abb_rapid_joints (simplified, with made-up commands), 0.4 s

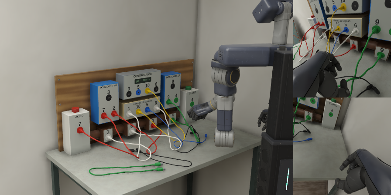R joints -4 -28 -2 130 20 -57 -4, 339 -95 117, 10 32 -94, 97 16 16, 13, tips 14 27 125, 15 67 126, 6 44 75, -10 40 66, -21 39 60. L joints -56 5 37 107 -55 -96 104, 444 252 133, 48 14 -87, 2 -99 -14, 13, tips 17 -27 107, 17 -67 108, 6 -44 74, -10 -41 66, -22 -39 60. Torso joints 643. Base. Camera -1441 694 769, 96 -8 -26, -8 -100 1
T_ROB_R: MoveAbsJ [-3.8,-28.2,-1.8,130.0,19.8,-56.6,-3.8], v10, fine, tool0;
T_ROB_R: g_MoveTo 12.8;
T_ROB_R: Set_thumb [14.4,27.4,124.6];
T_ROB_R: Set_index [15.5,66.7,125.7];
T_ROB_R: Set_middle [6.0,43.6,74.6];
T_ROB_R: Set_ring [-9.8,40.1,65.9];
T_ROB_R: Set_little [-21.4,38.8,59.9];
T_ROB_L: MoveAbsJ [-56.2,4.8,37.2,107.4,-55.0,-95.6,104.3], v10, fine, tool0;
T_ROB_L: g_MoveTo 13.0;
T_ROB_L: Set_thumb [16.8,-27.3,106.7];
T_ROB_L: Set_index [17.2,-67.0,107.8];
T_ROB_L: Set_middle [6.0,-43.6,74.0];
T_ROB_L: Set_ring [-10.1,-40.6,66.4];
T_ROB_L: Set_little [-21.6,-38.6,59.9];
Set_torso [643.3];
Set_base [0.0,0.0,0.0];

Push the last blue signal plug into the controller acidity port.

T_ROB_R: MoveAbsJ [-3.8,-28.3,-1.8,130.0,19.8,-56.6,-3.8], v10, fine, tool0;
T_ROB_R: g_MoveTo 13.1;
T_ROB_R: Set_thumb [14.6,27.4,124.7];
T_ROB_R: Set_index [15.9,66.4,126.1];
T_ROB_R: Set_middle [5.9,43.6,74.7];
T_ROB_R: Set_ring [-9.9,39.4,65.4];
T_ROB_R: Set_little [-21.2,38.8,60.0];
T_ROB_L: MoveAbsJ [-58.8,4.4,32.9,96.1,-47.8,-83.6,114.1], v300, fine, tool0;
T_ROB_L: g_MoveTo 13.2;
T_ROB_L: Set_thumb [16.8,-27.4,106.8];
T_ROB_L: Set_index [17.1,-66.9,107.7];
T_ROB_L: Set_middle [6.0,-43.7,74.3];
T_ROB_L: Set_ring [-10.1,-40.6,65.9];
T_ROB_L: Set_little [-21.4,-38.6,59.9];
